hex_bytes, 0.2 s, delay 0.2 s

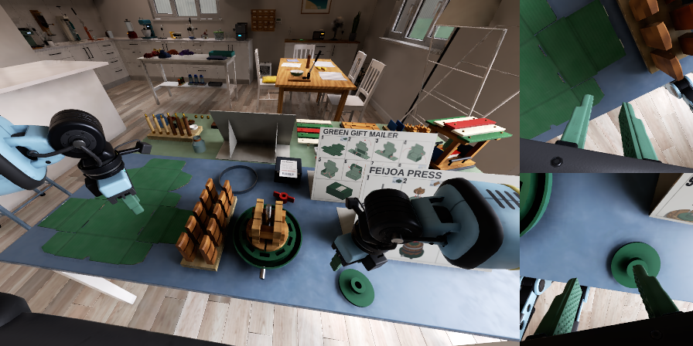R 220 461 174, 0 100 2, 96 0 28, 60. L -325 366 280, 1 100 0, 65 0 -76, 31. Base. Camera 586, 0 67 74, 100 0 0

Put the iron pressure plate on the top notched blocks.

7948799227FE7FC7D3740800800800800800800B7C800800800
